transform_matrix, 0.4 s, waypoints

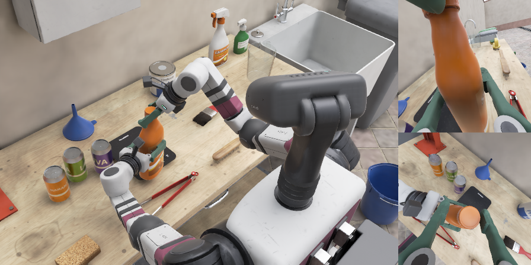R 595 -103 271, 55 29 -78, 47 -88 0, 62. L 594 -106 155, 35 -92 -16, -93 -36 2, 58. Camera -143 464 1080, 50 -53 -69, -70 -71 4
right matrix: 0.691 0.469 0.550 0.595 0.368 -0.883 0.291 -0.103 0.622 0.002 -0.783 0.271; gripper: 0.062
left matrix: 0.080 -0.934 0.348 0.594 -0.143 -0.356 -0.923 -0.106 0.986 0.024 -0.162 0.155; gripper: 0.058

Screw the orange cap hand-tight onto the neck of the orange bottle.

right matrix: 0.576 0.469 0.669 0.592 0.305 -0.883 0.356 -0.102 0.758 -0.001 -0.652 0.273; gripper: 0.063
left matrix: 0.080 -0.934 0.348 0.592 -0.145 -0.356 -0.923 -0.106 0.986 0.024 -0.164 0.157; gripper: 0.048
